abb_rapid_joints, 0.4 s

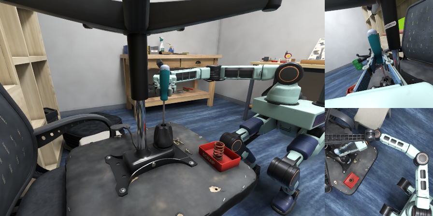R joints 65 93 89 74 -2 51 88, 703 -44 771, 49 87 -1, 87 -49 2, 21. Torso joints 26. Base. Camera 942 390 886, -45 -83 -33, -88 47 0
MoveAbsJ [64.5,92.9,89.5,73.7,-2.0,51.5,87.6], vmax, fine, tool0;
g_MoveTo 21.3;
Set_torso [25.9];
Set_base [0.0,0.0,0.0];

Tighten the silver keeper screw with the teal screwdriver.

MoveAbsJ [75.5,93.9,88.5,101.1,-1.5,13.8,86.3], vmax, fine, tool0;
g_MoveTo 0.0;
Set_base [-0.1,0.0,0.0];
